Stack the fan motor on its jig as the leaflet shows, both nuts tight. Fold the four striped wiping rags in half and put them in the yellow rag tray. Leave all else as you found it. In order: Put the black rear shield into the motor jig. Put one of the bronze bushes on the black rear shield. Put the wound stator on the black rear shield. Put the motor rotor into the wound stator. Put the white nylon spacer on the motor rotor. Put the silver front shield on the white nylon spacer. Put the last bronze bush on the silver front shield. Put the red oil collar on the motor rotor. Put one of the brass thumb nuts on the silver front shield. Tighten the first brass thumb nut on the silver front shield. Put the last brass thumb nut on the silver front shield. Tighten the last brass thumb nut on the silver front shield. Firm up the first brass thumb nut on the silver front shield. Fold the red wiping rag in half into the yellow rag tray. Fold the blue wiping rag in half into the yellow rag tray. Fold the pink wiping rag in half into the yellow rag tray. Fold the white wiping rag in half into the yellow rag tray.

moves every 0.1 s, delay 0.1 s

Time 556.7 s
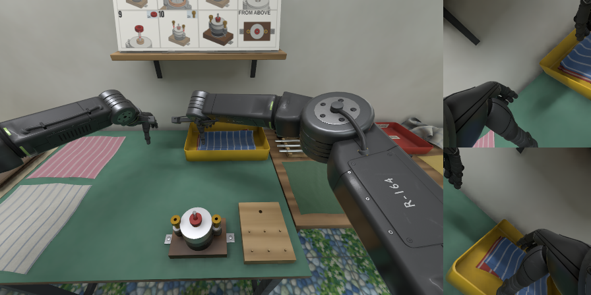C541 R484592378500599511499489599078t513494605i518585605m503585605r490585602l477583588e549540307 L435592379500599511501511401078t513506604i518416606m503416605r489415602l477416588e396549286 E500540

B499550500
B499555499
B499559499
B498563500
B498566500
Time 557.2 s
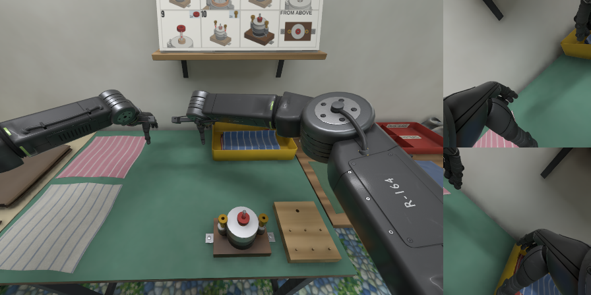C541 R484592378500599511499489599078t513494605i518585605m503585605r490585602l477583588e551540307 L435593379500599511501511401078t513506604i518416606m503416605r489415602l477416588e398549286 E500540

B498567500
B499567500
B499567500
B498566500
B498563500
